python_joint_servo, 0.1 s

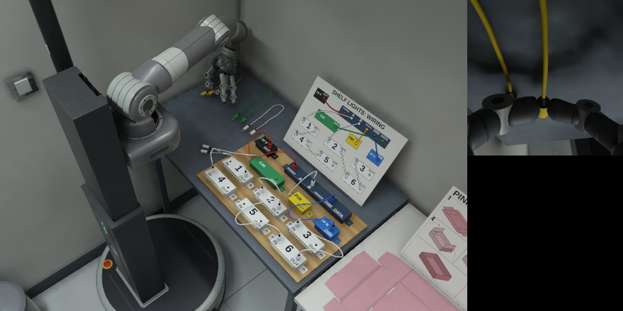R joints -13 85 28 50 -51 100 96, 547 277 849, -56 -10 -82, -1 -99 13, 6, tips 0 -17 158, 30 111 167, 0 12 161, -30 112 167. Torso joints 907. Base. Camera -321 -952 2187, 40 50 -76, 78 -63 0
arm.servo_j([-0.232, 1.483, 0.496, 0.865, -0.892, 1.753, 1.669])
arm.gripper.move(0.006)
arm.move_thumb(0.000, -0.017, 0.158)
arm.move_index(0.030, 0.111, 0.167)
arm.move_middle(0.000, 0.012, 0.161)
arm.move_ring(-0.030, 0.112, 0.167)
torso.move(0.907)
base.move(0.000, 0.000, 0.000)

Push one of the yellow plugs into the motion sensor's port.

arm.servo_j([-0.226, 1.443, 0.495, 0.897, -0.886, 1.766, 1.667])
arm.gripper.move(0.000)
arm.move_thumb(0.000, -0.009, 0.154)
arm.move_index(0.030, 0.104, 0.172)
arm.move_middle(0.000, -0.001, 0.154)
arm.move_ring(-0.030, 0.104, 0.172)
